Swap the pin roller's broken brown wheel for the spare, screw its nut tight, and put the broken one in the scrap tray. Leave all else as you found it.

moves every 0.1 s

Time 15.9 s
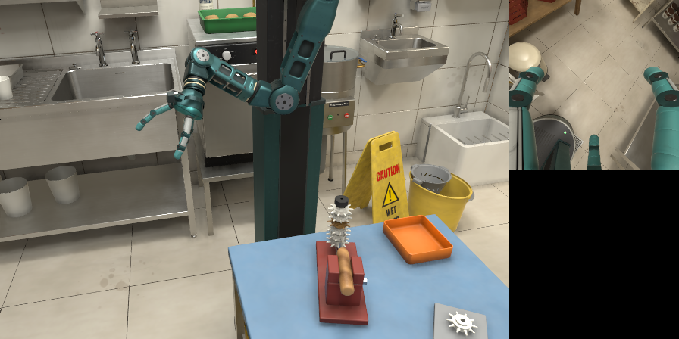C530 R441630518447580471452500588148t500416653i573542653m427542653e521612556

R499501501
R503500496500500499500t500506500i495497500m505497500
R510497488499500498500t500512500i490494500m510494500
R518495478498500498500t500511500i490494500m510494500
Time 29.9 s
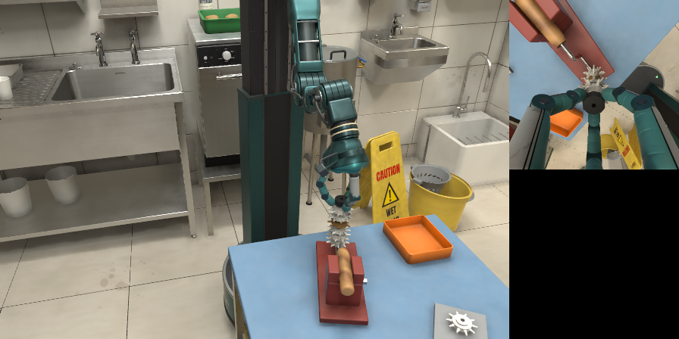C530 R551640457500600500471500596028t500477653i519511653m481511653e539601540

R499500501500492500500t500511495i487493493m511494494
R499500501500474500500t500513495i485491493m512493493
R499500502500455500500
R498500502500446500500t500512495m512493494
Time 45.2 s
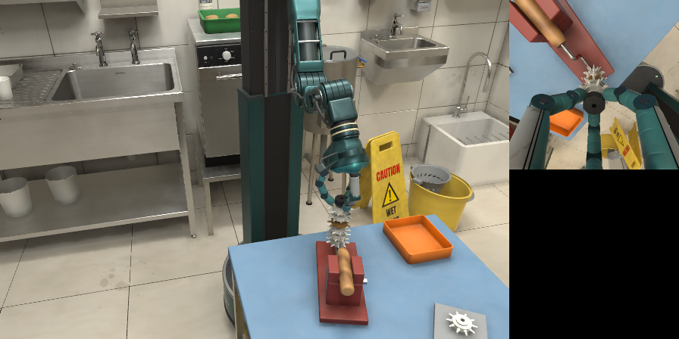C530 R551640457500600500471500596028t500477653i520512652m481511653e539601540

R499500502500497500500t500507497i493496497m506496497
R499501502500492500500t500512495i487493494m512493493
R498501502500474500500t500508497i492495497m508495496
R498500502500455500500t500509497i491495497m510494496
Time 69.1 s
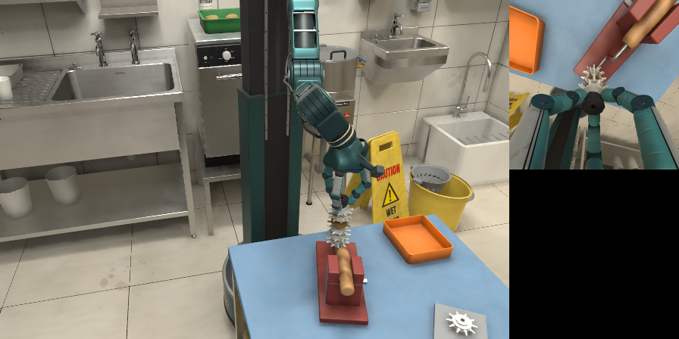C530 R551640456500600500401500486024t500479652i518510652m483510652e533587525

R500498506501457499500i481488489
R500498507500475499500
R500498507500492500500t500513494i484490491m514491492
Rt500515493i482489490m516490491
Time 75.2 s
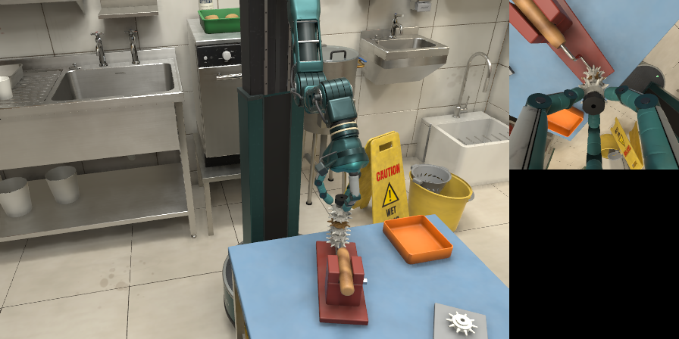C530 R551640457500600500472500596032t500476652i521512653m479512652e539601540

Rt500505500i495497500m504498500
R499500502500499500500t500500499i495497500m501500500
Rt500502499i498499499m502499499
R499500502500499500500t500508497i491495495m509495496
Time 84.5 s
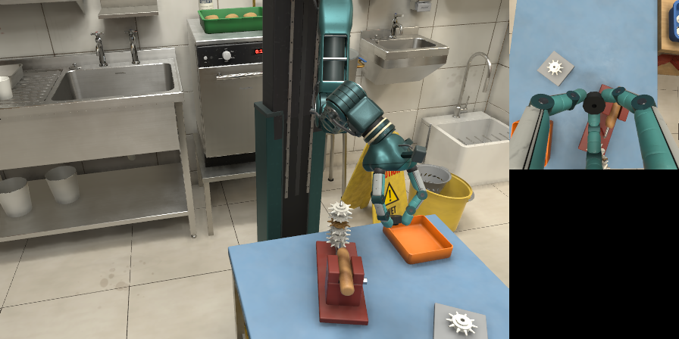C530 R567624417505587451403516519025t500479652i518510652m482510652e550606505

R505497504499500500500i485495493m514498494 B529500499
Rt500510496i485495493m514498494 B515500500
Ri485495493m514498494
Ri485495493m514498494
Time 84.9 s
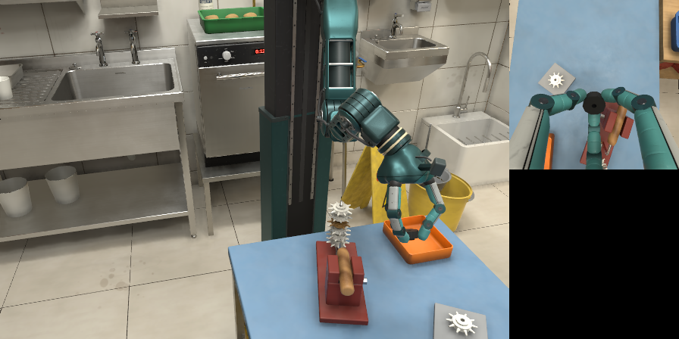C530 R571624406505587451403517520025t500478652i518510652m482510652e554606498

Ri485495493m514498494
Ri485495493m514498494
Ri485496493m514498494
Ri485496493m514498494
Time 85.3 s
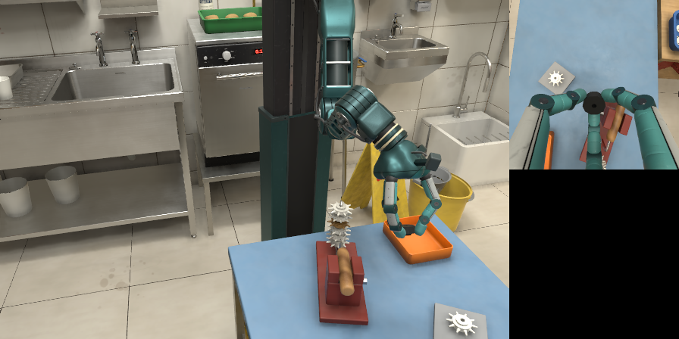C530 R570623408505587450403517520025t500478652i518510652m482510652e554606498

Ri485496494m514498495
Ri485496494m514498495
Ri485496494m514498495
Ri484496493m514498494
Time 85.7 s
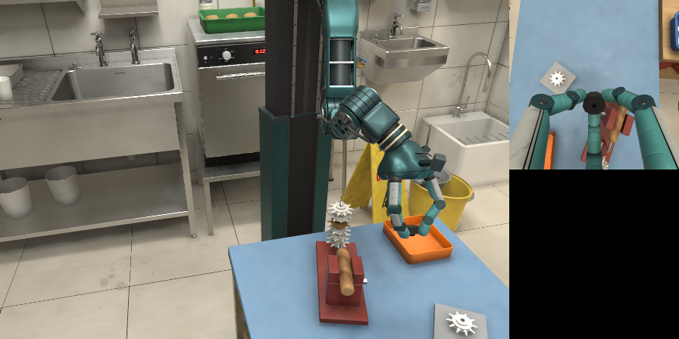C530 R571623408505587450403517520025t500478652i518510652m482510652e554606498

Ri484496493m514498494
Ri484496493m514498494
Ri484496493m514498495
Ri484496493m514498495
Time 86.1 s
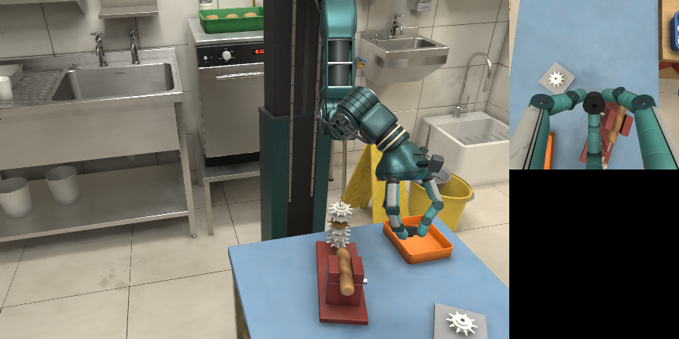C530 R571623407505587451403517520025t500478652i518510652m482510651e554606498

Ri484496493m514498495
Ri484496493m514498494
Ri484496493m515498494
Ri484496493m515498494
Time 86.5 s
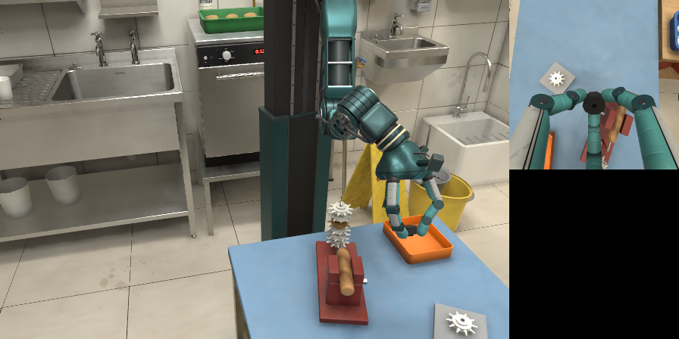C530 R571623407505587450403517520025t500478652i518510652m482510652e554606498

Ri484496493m514498495
R502500499i484496493m514498495
Ri484496493m514498494
Ri484496493m515498494
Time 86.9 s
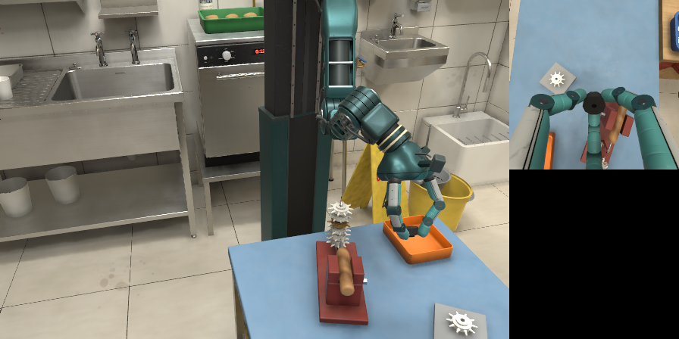C530 R571623407505587451403517520025t500478652i518510652m482510652e554606498

Ri484496493m515498494
Ri484496493m514498494
R501500500i484496493m514498494
R507505503499500499500i484496493m514498494
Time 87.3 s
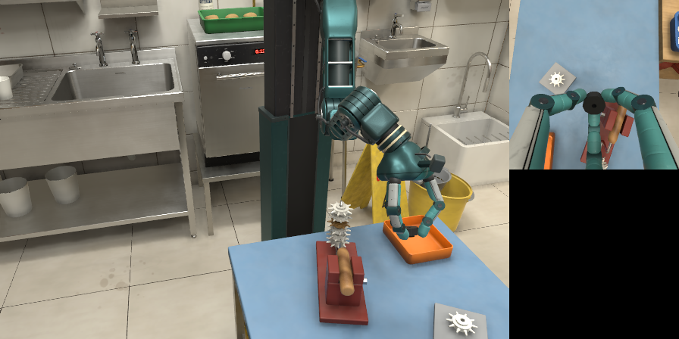C530 R571623407505587450403517520025t500478652i518510652m482510651e554606498

R514512507499500498500i484496493m514498495
R521519511498499497500i484497493m514498495
R527525514498499496500i484497493m514498495
R531529517500499496500i484497493m514498494
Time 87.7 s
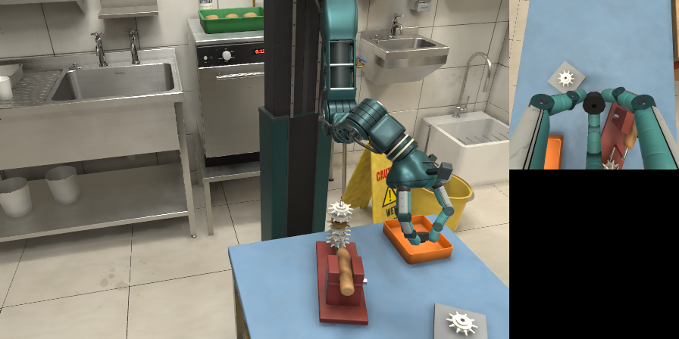C530 R580631411509585449404521518025t500478652i518510652m482510652e556610505

R533530517502499497500i484497493m514498494
R533531516505499498500i484497493m514498494
R533532516508499499500i484497493m514498494
R531532515512500501500i484497493m514498494
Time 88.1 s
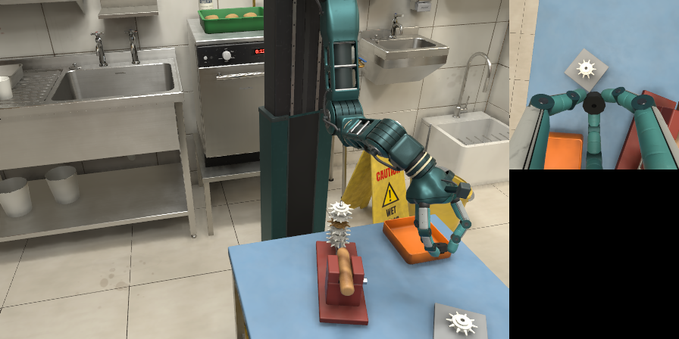C530 R595645418512589455405523519025t500478652i518510652m482510651e560612511

R529530514515500503500t500511495i483497493m515497494
R526526511516500504500t500512494i481496491m517497493
R523524510516500505500t500514493i479495490m519496492
R522523509516500505500t500515493i478494490m520495491
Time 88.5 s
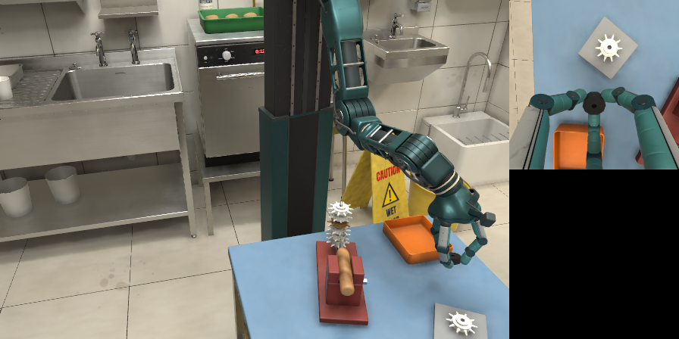C530 R605656424508596474404514523025t500479652i518510652m482510651e566609505

R521522509516500505500i478495490m520495491
R517524507514500504500i479495490m520496491
R513527506511500503500i479495490m520496491
R508528503506500501500i479495490m520496491
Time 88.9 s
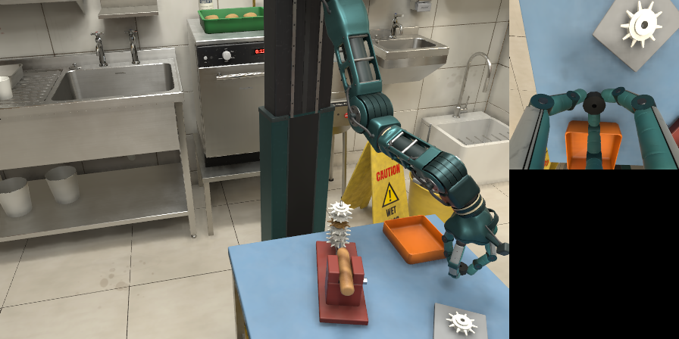C530 R613669428500600498403501525025t500479652i518510652m482510651e573602495

R503527501502500500500i478495490m520496492
R500522500i478495490m520496492
R500515500i478495490m520496491
R500508500t500512495i481496492m518497493
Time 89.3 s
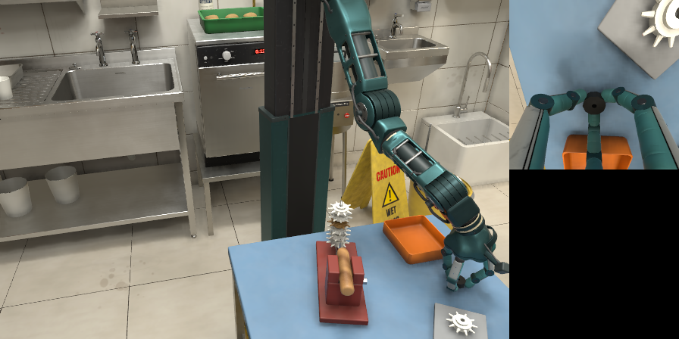C530 R614678428500600500403500525025t500479652i518510652m482510652e575599491

Rt500509496i484498494m514498495
Rt500510496i485498495m515498494
Rt500512495i481496492m517497493
Rt500511495i484495493m514496494
Rt500504498i494498498m506499498
Rt500499500i501500500m499500500
Rt500499500i501501500
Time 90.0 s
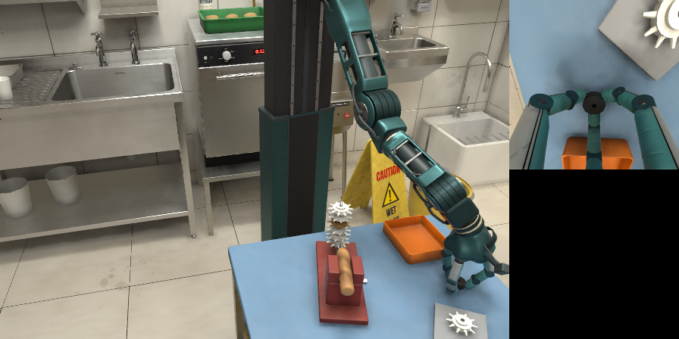C530 R615679428500600500403500525027t500477652i519511652m481511652e575599491

Rt500499500i502501500m498501500
Rt500498500i502501500m498501500
Rt500497500i503502500m497502500
Rt500497500
R499500501t500497500m497502500
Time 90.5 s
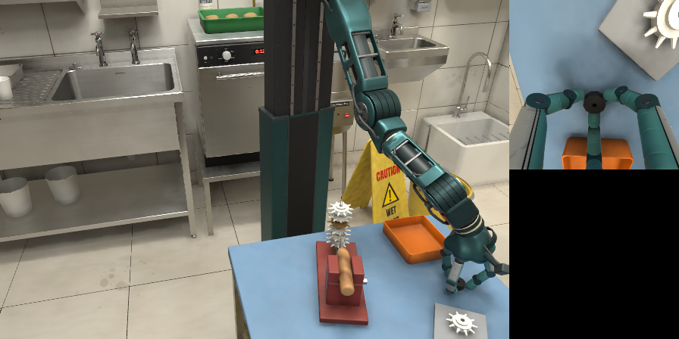C530 R614679428500600500403500525033t500474652i521512652m479512651e575599490

R499492501t500497500
R499481500t500499500m499501500
R497473501499501499500i501501501m499500501
R493469504497503498500t500501501
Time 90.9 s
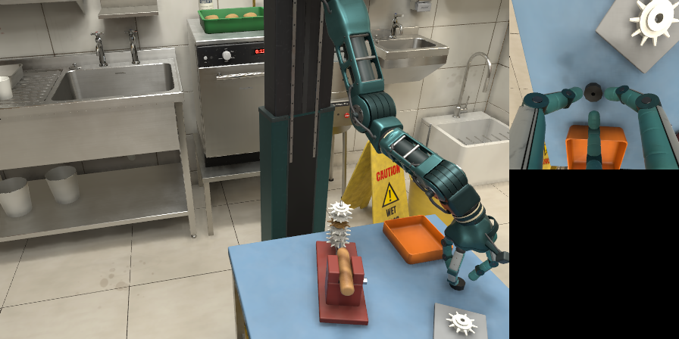C530 R614672428501600499403501526036t500473652i522513652m477513652e573602494

R485470507493506497500
R477472510490509495500
R473473513489510494500
R472473514488511493500t500499500
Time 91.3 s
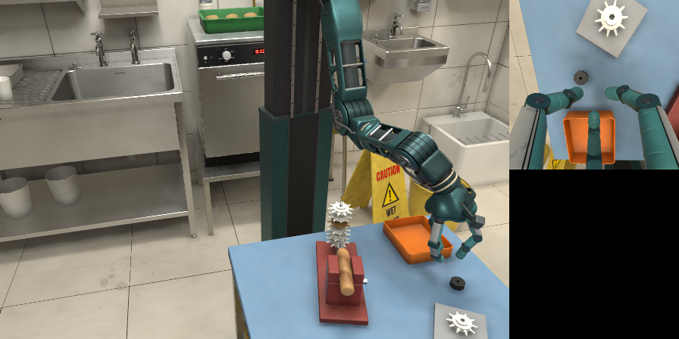C530 R605659432507599485407512536037t500473653i523513653m477514652e565611510

R471474513488512493500
R471474513488512494500
R469474514490513494500
R466473515492514494500
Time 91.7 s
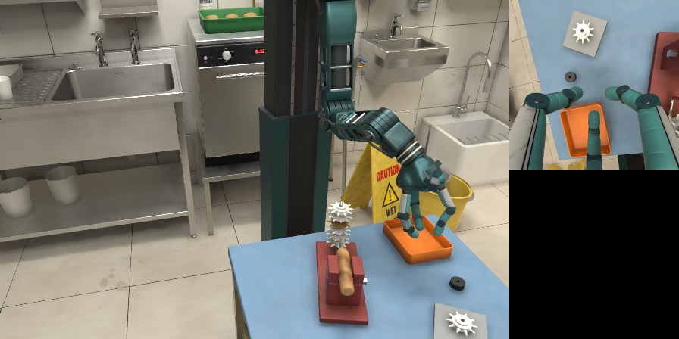C530 R591645438513593465419530550037t500472653i523513653m477514652e558616528

R462474516495515496500
R460476516499517497500
R462480515504517498500
R464485514509515500500
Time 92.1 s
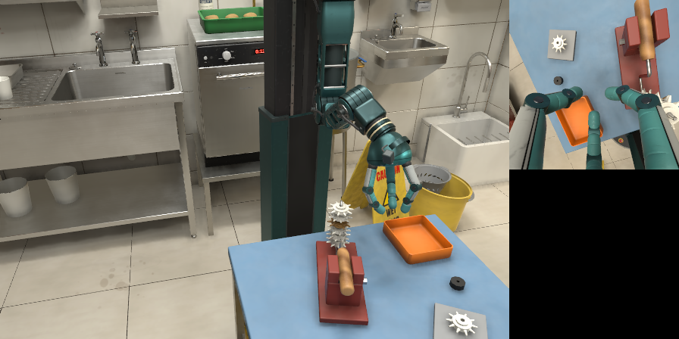C530 R574635446508593463435533568037t500472653i523513653m477513652e556617538

R468489512512513501500
R471492510514513501500
R472494510514512501500
R473495509514511501500
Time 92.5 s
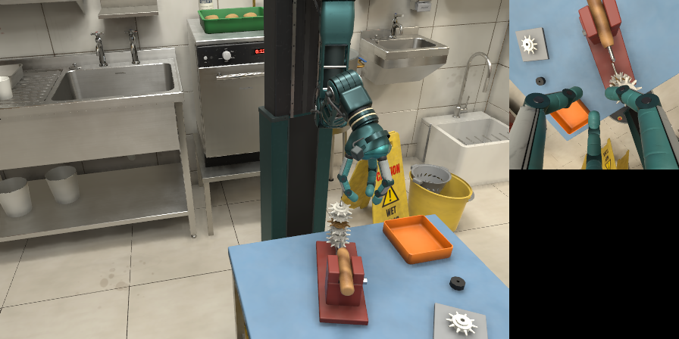C530 R563632451503598478447520582037t500472653i523513653m477513652e555617532

R474495509514510501500
R476495508513510501500
R482496506511508501500
R488498505508505501500
